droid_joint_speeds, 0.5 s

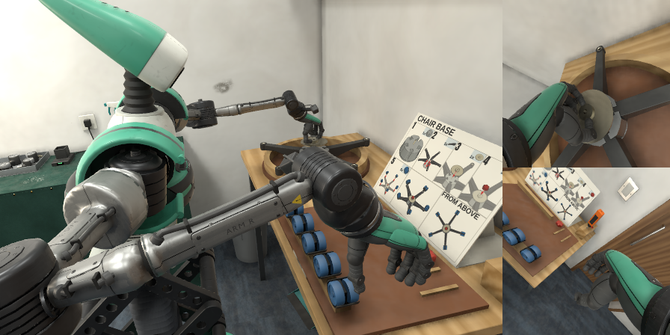R joints 87 111 -67 121 103 -63 -4, 387 -427 263, -2 0 -100, 97 26 -1, 49, tips 15 15 124, 21 79 125, 4 79 125, -13 80 122, -28 81 109. L joints 60 60 -47 70 50 -61 38, 618 512 101, 1 -3 -100, -87 -50 1, 17, tips 17 -24 107, 18 -68 108, 6 -45 63, -10 -43 56, -22 -42 51. Torso joints 237. Base. Camera 167 -798 637, 13 90 -41, 98 -18 -9

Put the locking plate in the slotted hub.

[0.00, 0.00, 0.00, 0.00, 0.00, 0.00, 0.00, 0.48, 0.000, 0.000, 0.000, 0.000, 0.000, 0.000, 0.000, 0.000, 0.000, 0.000, 0.000, 0.000, 0.000, 0.000, 0.000, -0.08, -0.04, -0.02, -0.06, -0.03, 0.11, 0.02, 0.98, 0.000, 0.000, 0.000, 0.000, 0.000, 0.000, 0.000, 0.000, 0.000, 0.000, 0.000, 0.000, 0.000, 0.000, 0.000, 0.000, 0.000, 0.000, 0.000]
